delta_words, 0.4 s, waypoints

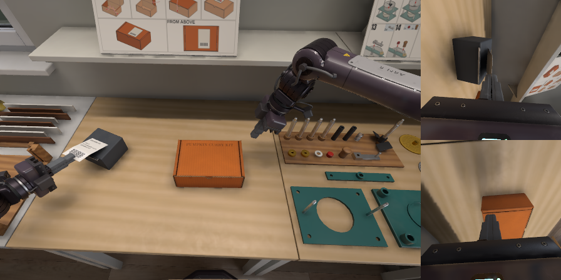R 147 498 428, -34 94 1, -1 1 -100, 0. L -446 534 356, 49 24 84, 10 -97 22, 0. Base. Head 0 51. Camera 650, 0 78 63, 100 0 0

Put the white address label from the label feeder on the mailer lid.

R down 1 away 1 tipaway 0 L up 40 tipaway 0 open 1 B500500500 E501501
